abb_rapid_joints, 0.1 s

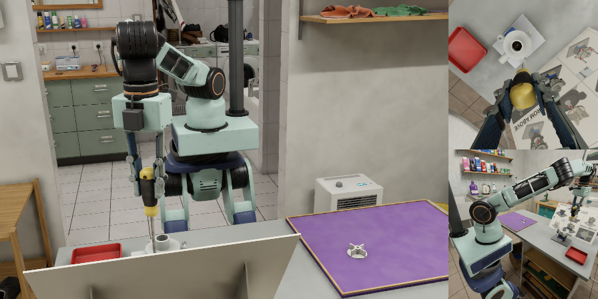R joints 44 62 68 48 -55 94 -151, 634 -226 276, 0 0 -100, 48 88 0, 31. Torso joints 399. Base. Camera 1452 -252 636, -92 20 -34, 22 97 -2
MoveAbsJ [43.6,61.7,67.9,48.5,-55.0,93.8,-151.0], vmax, fine, tool0;
g_MoveTo 30.5;
Set_torso [399.0];
Set_base [0.0,0.0,0.0];

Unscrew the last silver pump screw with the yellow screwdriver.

MoveAbsJ [43.7,61.5,67.9,48.6,-54.9,93.7,-150.8], vmax, fine, tool0;
g_MoveTo 0.0;
Set_base [-0.1,0.0,0.0];
